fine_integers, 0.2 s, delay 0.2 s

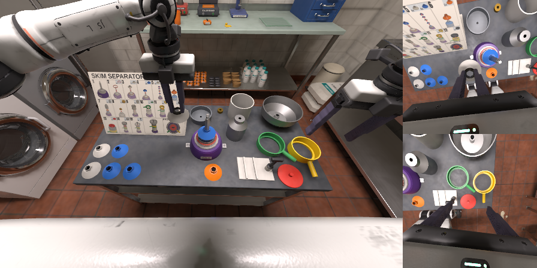R 386 -400 249, 0 0 -100, -21 -98 0, 104. L 480 81 267, 0 0 -100, -4 -100 0, 24. Base. Camera 143 0 587, 58 0 -81, 0 -100 0
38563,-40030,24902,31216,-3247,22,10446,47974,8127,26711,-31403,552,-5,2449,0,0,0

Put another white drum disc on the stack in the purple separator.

38566,-40021,24915,31231,-3249,20,10446,48810,-518,28255,-31426,557,-48,1853,-5,1,0
